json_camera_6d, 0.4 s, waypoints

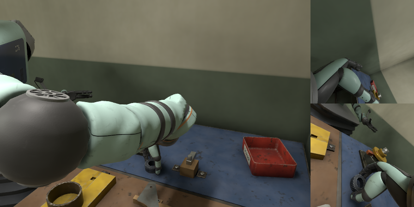R -6 158 628, 2 93 37, -35 -34 87, 47, tips 12 10 105, 20 70 106, 5 69 106. L -290 -38 896, 67 -5 -74, -74 3 -67, 81, tips 13 10 103, 18 -89 104, 3 -90 105. Camera 394, -3 -93 -37
{"right": {"position": [-0.006, 0.158, 0.628], "rotation": [-0.935, 0.147, -0.322, -0.353, -0.336, 0.873], "gripper": 0.047, "thumb": [0.012, 0.010, 0.105], "index": [0.020, 0.070, 0.106], "middle": [0.005, 0.069, 0.106]}, "left": {"position": [-0.290, -0.038, 0.896], "rotation": [-0.056, -0.998, 0.023, -0.739, 0.026, -0.673], "gripper": 0.081, "thumb": [0.013, 0.010, 0.103], "index": [0.018, -0.089, 0.104], "middle": [0.003, -0.090, 0.105]}}

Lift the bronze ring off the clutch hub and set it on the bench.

{"right": {"position": [-0.006, 0.131, 0.617], "rotation": [-0.935, 0.147, -0.322, -0.353, -0.336, 0.873], "gripper": 0.054, "thumb": [0.013, 0.006, 0.105], "index": [0.020, 0.073, 0.106], "middle": [0.006, 0.072, 0.106]}, "left": {"position": [-0.290, -0.038, 0.896], "rotation": [-0.057, -0.998, 0.024, -0.739, 0.026, -0.673], "gripper": 0.081, "thumb": [0.013, 0.010, 0.103], "index": [0.018, -0.089, 0.104], "middle": [0.003, -0.089, 0.105]}}
